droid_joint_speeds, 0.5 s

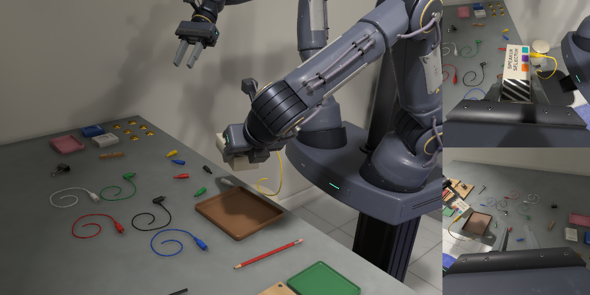R joints 26 -4 15 103 21 46 121, 480 -259 293, 61 39 -69, 53 -85 -2, 34. L joints -16 36 -26 81 39 81 61, 506 102 177, -13 -70 -71, -98 20 -2, 56. Torso joints 448. Camera 907 757 553, -43 -80 -42, -88 47 2

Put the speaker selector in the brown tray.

[0.00, 0.00, 0.00, 0.00, 0.00, 0.00, 0.00, 0.69, 0.18, 0.26, 0.08, 0.16, 0.10, -0.31, -0.35, 0.58, 0.000]
